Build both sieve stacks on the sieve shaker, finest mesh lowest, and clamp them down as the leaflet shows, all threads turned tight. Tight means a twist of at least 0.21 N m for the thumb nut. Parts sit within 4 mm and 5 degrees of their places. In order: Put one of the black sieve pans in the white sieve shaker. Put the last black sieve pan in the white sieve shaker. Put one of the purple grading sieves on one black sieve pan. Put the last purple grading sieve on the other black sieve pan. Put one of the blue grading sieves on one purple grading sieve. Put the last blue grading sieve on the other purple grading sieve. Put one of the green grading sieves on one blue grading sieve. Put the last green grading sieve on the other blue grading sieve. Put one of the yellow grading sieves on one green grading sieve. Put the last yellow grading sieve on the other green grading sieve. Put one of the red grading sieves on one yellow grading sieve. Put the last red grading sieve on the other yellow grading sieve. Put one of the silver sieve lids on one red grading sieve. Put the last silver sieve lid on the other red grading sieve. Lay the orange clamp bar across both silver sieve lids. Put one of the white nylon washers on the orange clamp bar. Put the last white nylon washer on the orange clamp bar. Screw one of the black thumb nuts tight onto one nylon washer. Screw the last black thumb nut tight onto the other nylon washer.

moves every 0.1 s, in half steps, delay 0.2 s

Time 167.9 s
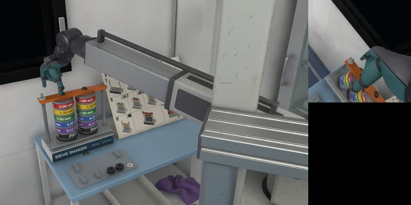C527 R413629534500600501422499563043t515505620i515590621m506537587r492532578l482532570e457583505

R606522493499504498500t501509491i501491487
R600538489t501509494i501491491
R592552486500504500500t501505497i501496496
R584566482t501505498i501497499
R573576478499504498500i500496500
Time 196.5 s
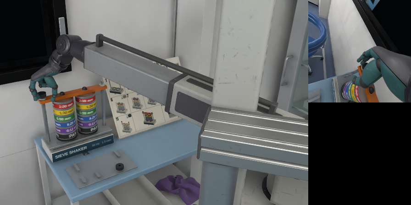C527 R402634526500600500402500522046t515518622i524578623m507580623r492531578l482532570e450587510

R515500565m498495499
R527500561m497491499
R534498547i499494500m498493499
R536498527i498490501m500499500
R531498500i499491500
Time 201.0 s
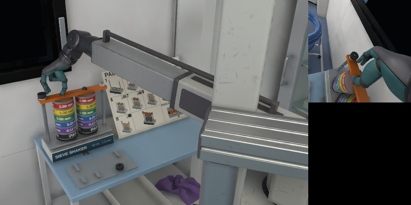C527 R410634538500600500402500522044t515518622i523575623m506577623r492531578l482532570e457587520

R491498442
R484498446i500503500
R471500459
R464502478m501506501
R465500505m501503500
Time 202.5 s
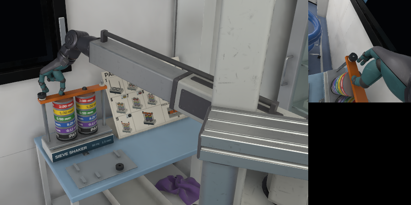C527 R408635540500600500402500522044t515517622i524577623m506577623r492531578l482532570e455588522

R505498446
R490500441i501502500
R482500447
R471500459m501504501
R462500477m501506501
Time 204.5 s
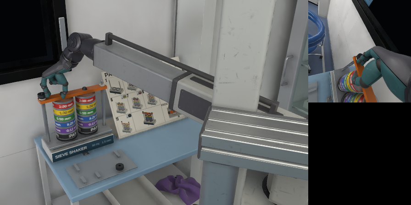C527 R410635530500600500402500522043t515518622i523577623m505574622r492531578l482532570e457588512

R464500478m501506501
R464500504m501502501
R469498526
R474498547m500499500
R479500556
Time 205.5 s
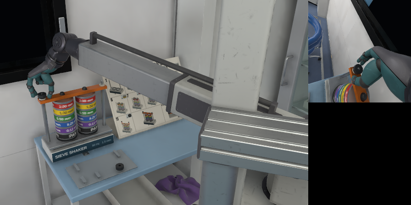C527 R398635534500600500402500522045t515518622i523578623m507577623r492531578l482532570e445588517

hold
Rt500503500i500497500m500497500
R501498502t500504500i500495500m500495500
Rt500504500m500495500
Rt500504500i500497500m500495500
Rt500503500i500497500m500495500
Rt500504500m500495500
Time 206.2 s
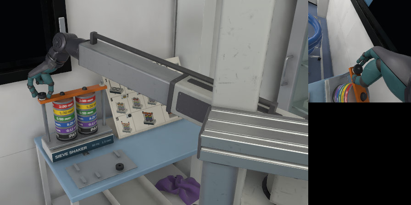C527 R397635534500600500402500522036t515521622i523573623m507572623r492531578l482532570e445588517

Rt500504500i500497500m500495500
Rt500504500i500497500m499500500
Rt500501500m500501500
Rt500499500i500497501
Ri500497500
Ri500495500
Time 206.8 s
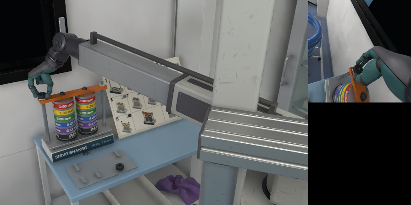C527 R398635534500600500402500522028t515525622i523568623m506569623r492531578l482532570e445588517

Rt500506499m500497499
Rt501514496i499492498m499493497r500499496l501500497
Rt501515496i499491498m499492498l502499496
Rt501517494i499489497m500492497r500499496
Rt502520493i498488497m500490497r500499496l502500496
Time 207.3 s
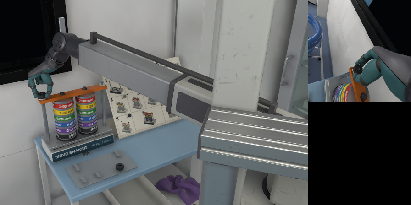C527 R397635534500600500402500522024t515527622i524566623m506567622r492531576l482532568e445588517

Rt502521493i498488497r500499496l501499496
Rr500499496l501499496
Rr500499496l501499496
Rr500499496
Rr500499496l501500498
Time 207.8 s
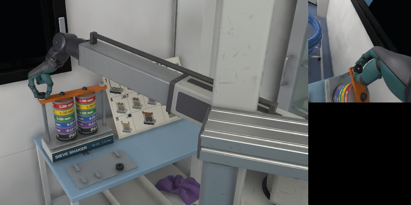C527 R397635534500600500402500522023t516527622i524565623m506567623r492529570l484530561e445588517

Rr500499496l500501498
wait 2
Rr500500497l500501499
R503498503500506500500
R500498503500520500500
R500498503500530500500
R501498502500534500500t502523492i498488497m499489496r499501498
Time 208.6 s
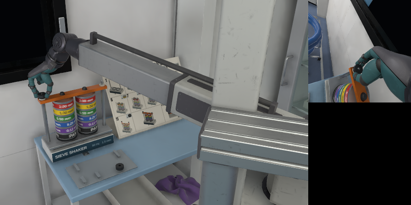C527 R397635534500600500403500525023t515527622i524565623m506567623r492528564l483531557e445588515

R501498502500534500500t503526490i498486496m499488495
R501498504501534502500t505529488i498485496m499486494
R501498504501536502500t506530487i497485496m499485494
R503496503500536500500
R500498503500534500500t507530487
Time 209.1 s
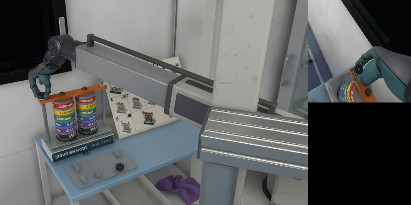C527 R397635534500600500415500552023t513527622i525563623m506566622r492529564l483531556e443588508

R501498504500534500500
R503498503500536500500
R503498503502536499500
R501498504502534499500t510530486
R501498504500534500500
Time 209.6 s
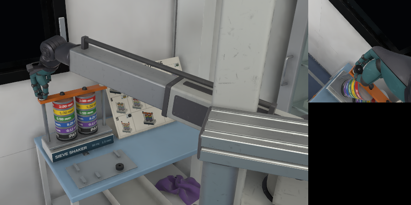C527 R397635534500600499435500576022t511527622i524563623m505566622r492529564l483531556e439588502

R503498503500536500500
R504498502500532500500
R504498502500522500500
Rt512531487i497485495
hold
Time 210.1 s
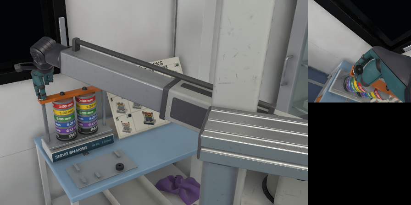C527 R397635534500600500459500591022t510528621i524563623m505566622r492529564l483531556e433588498

hold
R505496503t507516495i499492498m500493497r500500499
R508494504t500500499i500500501m500499500r500500499
R508496504t500499500m500501500r499500500
R505498503500496500500i499500500r499500500
R505498503500466500500t500499500i499500500m500501500r500500499
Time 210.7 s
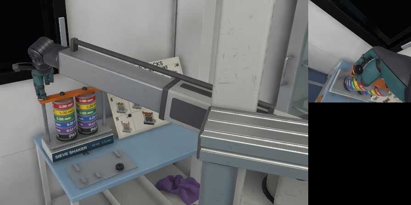C527 R397635534500600500461500592025t510526621i525565623m505567623r492528564l483531556e434588498

R505498503500432500500i500503500m500501500r500500501l500500501
R505498503500414500500t501496500i500505499m500505500
R504498502500410500500t503493500i499510499m500509500r500500505l500499505
R503498500498410501500t503493500i499510499m501509500r500502509l501499508
R503498500500416503500t503496501i500507500l500500506
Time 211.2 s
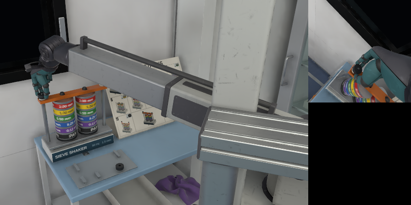C527 R398635535501600500424501565032t511523621i524569623m505571623r492528565l482531557e443588507

R503498500500444503500i500502500m501501500r500501505l500500505
R503498500r500501503l500502507
Rr499501504l500502506
hold
hold
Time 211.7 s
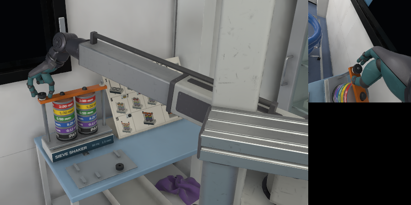C527 R398635534500600501402500522045t515517622i524577623m506577623r492530576l482531568e446588517

hold
R502500499t500502500i500499500m500499500l500500501
R500500497t500505500i500495500m500495500
hold
Rt500505499i500496500m500495500
Rt500505499i500497500m500495500
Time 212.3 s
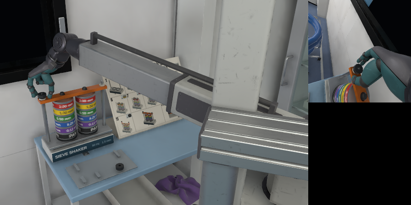C527 R397635534500600500402500522039t515520622i524574623m506574623r491531578l482532570e445588516

Rt500504500i500497500m500495500
Rt500503500i500497500m500495500
Rt500503500i500497500m500495500
Rt500499500i500497500m500501500
Ri500497500
Ri500496500m500501499
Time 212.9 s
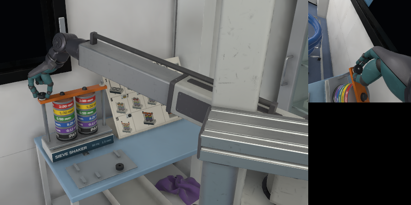C527 R397635534500600500402500522028t515525622i524567623m506569623r491531578l481532570e445588517

R501498502500502500500t500501500i500499500m500498500
R500498503500514500500t501511497i499497499m500494498r500500498l501500499
R500498503498528501500t502516496i499494499m500492498r501499496l502499496
R501498502500536500500t502516495i499494498m500492497
R501496502500538500500t503519494i499493498m499491497r500499496l502499496
R501496502500538500500t504522493i499492498m499489496r500499496l501499496
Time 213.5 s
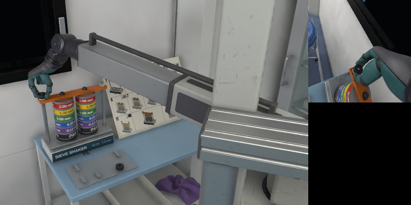C527 R397635534500600500407500537024t513526622i523565623m507567623r492530576l483531567e445588513

R503496503501540502500t507525491i499491498m499487495r500499496l501499496
R503496503501540502500t509527489i498490497m499486494r500499496l501500496
R500498503500536500500t510530488i498488497m499485494r500499496l501500497
R501496504500528500500t512530488r500499496l501500497
R503496503502520499500t514530487r500499496l500500498
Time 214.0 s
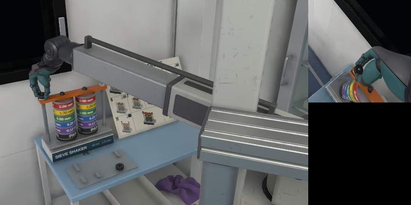C527 R397635534499600499425500566022t508528621i524563622m506566622r492529570l484530561e442588505

R503498503502516499500t515530487i497490497r500499496
R503496503500514500500
R503496503500514500500t516530487r500500497l500501499
R501498504500514500500
R504498502500496500500t517530486i497489496m499484493
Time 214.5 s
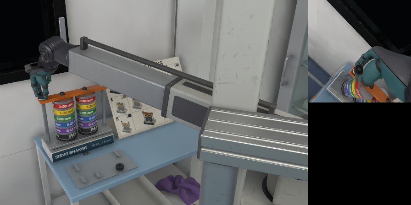C527 R397635534499600500435500576021t508528621i525562622m506566623r492528566l483530558e439588502

hold
Rt518530486r500501498
R501498502
hold
Rt509516495i498493498m500492497r500500499
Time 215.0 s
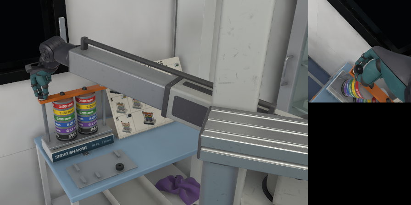C527 R397635534499600500433500574022t511528621i525563622m506566623r492529564l483531557e440588503

R501496502t499500500i500499500m500501500r500500501
R501494502i500501500
Rt501500500
R503486500t502500500i500501500m500501500
R504470499i500501500
R513456497t501496499i500505500m500505500
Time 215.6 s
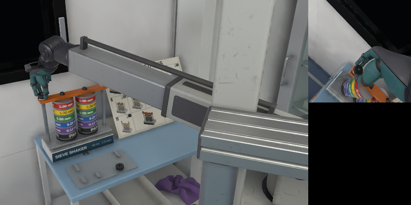C527 R397634534500600500434500575027t510525622i525565622m506568623r492529565l483531557e440587502

R529448491t503492500i499511501m500508500r500500503l499501504
R550458482500502500500t503491500i499513501m500510500l500500508
R571482472t503494501m500506500r499502508l500500510
R581512469500502500500i499503500l500500506
R587538470500504500500t501499500r499502506l499502504
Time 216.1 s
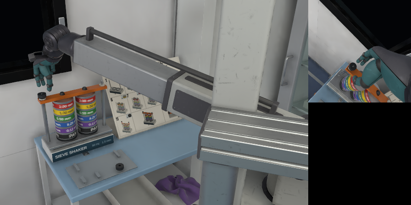C527 R406625530499600500434499575047t513517622i524578623m506579623r492529571l483531564e448579498

R584558472499504498500t501500500l500501502
R579568476r500501503l500501502
R576574479499504498500i500501500l500500503
R573576478r500500501
R571578480499504498500
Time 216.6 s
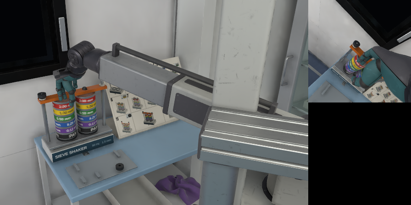C527 R427640523499600500437499577048t515516622i524579623m506579623r491531578l482532569e468592490

R570580481
R570578481500504500500
R571578480
R571578480500504500500
R571580480
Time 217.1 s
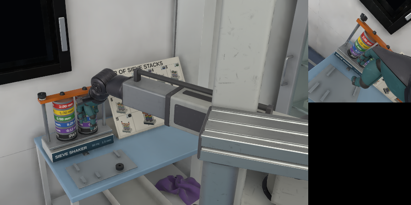C527 R444660517499600500439499579048t515516622i524579623m506579623r491531578l481532570e485610483

R570580478499504498500
R570578478
R566574482
R560568484500502500500
R548558486
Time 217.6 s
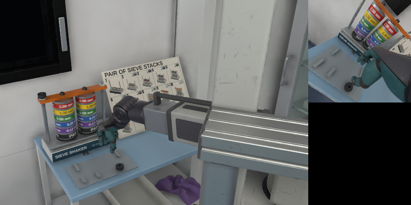C527 R462681512499600500441500581048t515516622i524579623m506579623r491531578l481532570e501627477

R535544489499502498500
R522528495
R510512499
hold
hold
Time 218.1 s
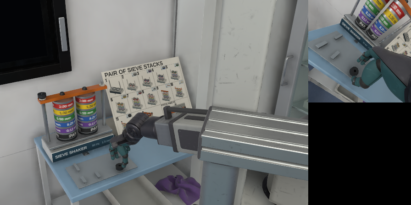C527 R470692509500600500442500581048t515516622i524579623m506579623r491531578l481532570e508635474

R503512503500504500500
R504526505500508500500
R504528505
R504522502
R503512500
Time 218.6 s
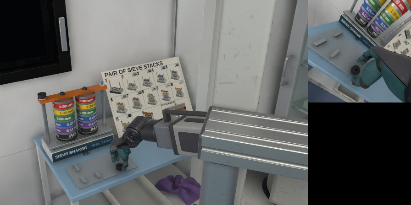C527 R470696510500600500445500583048t515516622i524579623m506579623r491531578l481532570e507639474

hold
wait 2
Rt500503500i500498500m500496500
Rt500507500i500494500m500493500
Rt500509500i500491500m500490500
Rt500509500i500489500m500490500
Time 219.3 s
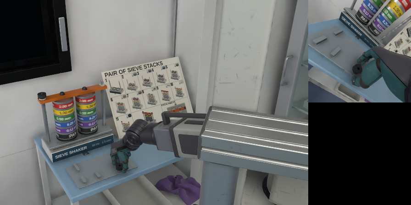C527 R470697510500600500445500583045t515517622i524578623m506577623r491531578l481532570e507640474

R503500500t500509500i500489500m500489500
Rt500510500i500489499m500489500
Rt501501499i500497499m500499499
R501500502500502500500t501507497i499497499m500499498r500499497l501500499
Rt502512495i499495499m500497497r500499496l502499496
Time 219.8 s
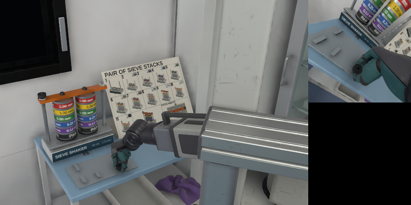C527 R470697510500600500445500583025t514525623i524566623m506565624r491531578l481532570e507640474

Rt501513496i499494499m500495498r500499496
R503488503i499491499m500493498r500499496l502499496
R501468507r500499496l501500496
R498446520r500499496l501499496
R495430538m500494498r500499496l501499496
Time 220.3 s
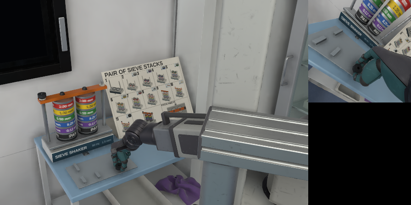C527 R470696510500600500446500584024t515527621i524567623m506565623r492530574l483531565e507638474

R492418553m500495498r500499496l501500496
R491412562i499494499r500499496
R490408566r500499496l500500498
R488408567t502512497r500500496l500500498
R488408567
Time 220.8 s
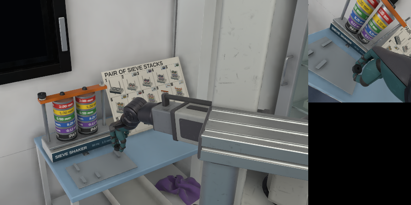C527 R468676521500600500446501584024t515526622i524565623m506565623r492528568l484531559e504621486

R491408567
R491408567t502513497r500500497
R490410566
R488410567
R488410570
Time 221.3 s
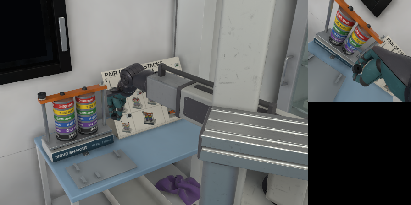C527 R464652539500600499445501584024t515526622i524565623m506564622r492528565l483531556e499601501

R485414572
R482420575
R476436574
R469460572
R469484562
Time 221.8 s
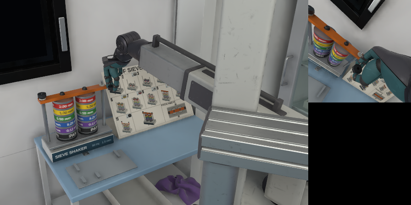C527 R459631557500600499445501584024t515526622i524565623m506564622r492528565l483531556e493583519

R476500549
R486504530
R496502514
hold
hold
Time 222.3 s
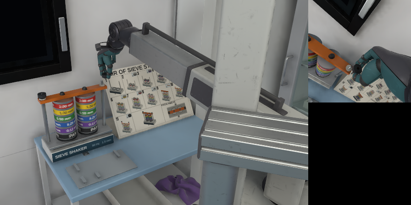C527 R453628569500600499445501584024t515526622i524565623m506564622r492528565l483531556e487582529

hold
R499500498
R493502498
R492504496
R493504498
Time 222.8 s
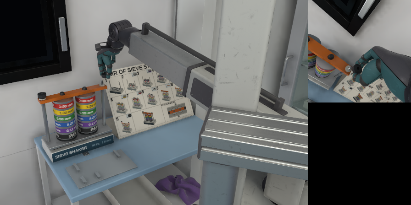C527 R452628569500600500445500584024t515526622i524565623m506564622r492528565l483531556e486582529

R493504498
R493504498
R496506498
R499510498
R500512500t501513496i499493498m500496499r500501498
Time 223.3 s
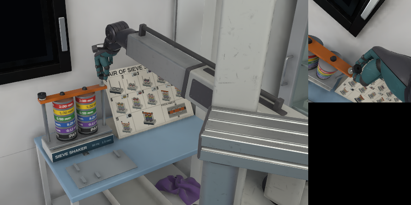C527 R450629568500600500446500584024t515526622i524565623m506564622r492528565l483531556e484584528

R501510502
R501498502
hold
R503494500
hold
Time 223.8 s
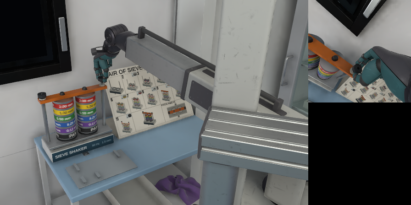C527 R449631568500600500446500584024t515526622i524566623m507565623r492529564l483531556e484584528

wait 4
R503500503
R503504503
R504508502
R504510502
R504510502
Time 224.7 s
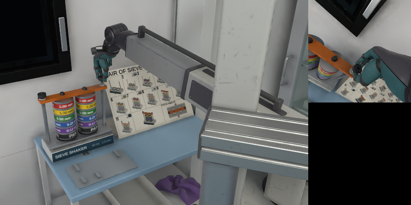C527 R449632568500600500445500584024t515526622i524566623m507565623r492529564l483531556e484585528

R501510502
R503510500
hold
R504504502
hold
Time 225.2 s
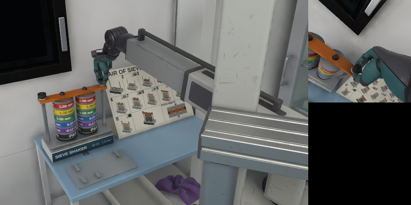C527 R449634568500600500445500584024t515526622i525566623m507565623r492529564l483531556e484587528

hold
R504502502500530500500
R504504502500562500500
R501504502500576500500
R501504502500574500500
R503504503500548500500
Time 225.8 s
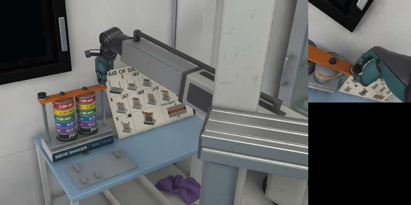C527 R449634568499600500477500597024t515526621i525566623m507565623r492529564l483531556e477588524

Rt503512497i498493499m499495498
hold
hold
R502500499t502506498i500497499m500498499r500500499
R502496493500502500500t499500500i501500500m501500500r500499500l501500500
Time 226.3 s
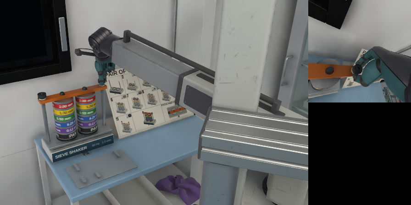C527 R449634568499600500497500600024t515525622i524565623m506564622r492529564l483531556e472588523

R508496485m501500500r499500500l499500500
R517496480500498500500t500499500i500499500m501500500r500501500l499500500
R532498479500484500500t500498500i499498499m500498499r500501500l500500501
R546498480499470498500t500497500i498495499m499497499l501500500
R548498483499464498500t500495500i497494499m499502499l501500501
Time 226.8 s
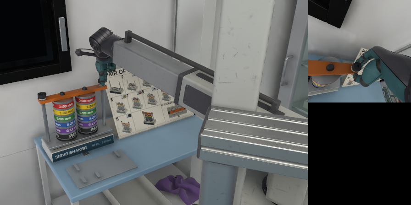C527 R452634565499600501494499600034t514525621i527577624m507569624r492529564l482530556e476587520

R540498485500462500500t501492501i497494499m500510500r500500503l501499505
R523498484500460500500r500499507l500501508
R507500484500460500500t501497500i499501499m500506500r499501509l500501506
R487500482498462501500i500503500l499502508
R475500479498462501500t500501500r499502505
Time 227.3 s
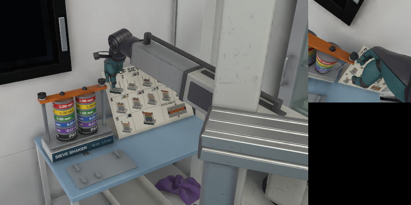C527 R459634560500600501460500592044t515517622i523575622m507577623r492529572l483531563e490587518

R465500477498460501500i502505501l500501502
R463500481500460500500i503507501r500501502l500501502
R467500491498460501500l500501502
R477502504498462501500i500501500m501509502r500500501
R494500521498462501500i499499500m501508502
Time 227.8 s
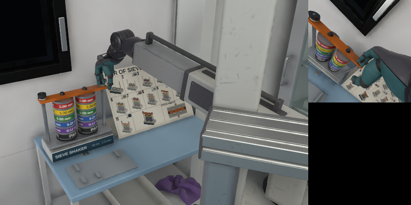C527 R452633555500600501434500575042t515518622i524578623m506571621r491531577l482532568e490587518

R508500532498462501500l500500501
R520500546500462500500m500499500
R527500558500466500500l500500501
R536500561500480500500
R542500554m497491499
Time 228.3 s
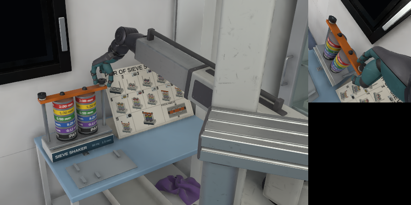C527 R451634563500600501411500546049t515518622i524578623m509585624r491531578l482532570e493587534

R545500538i498493500m498493499
R541500518i498489500m500498499
R529500494i499491500m500501500
R519500476i500499500
R504500461m500501500
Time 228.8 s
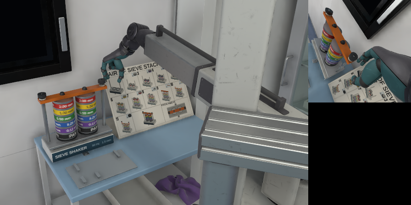C527 R460634571500600500410500543043t515518622i523576623m506577623r491531578l482532570e501587541

R492500450i501502500
R477498447i501503500
R468498452i502506500
R463500465
R465502483i500501500m502509502
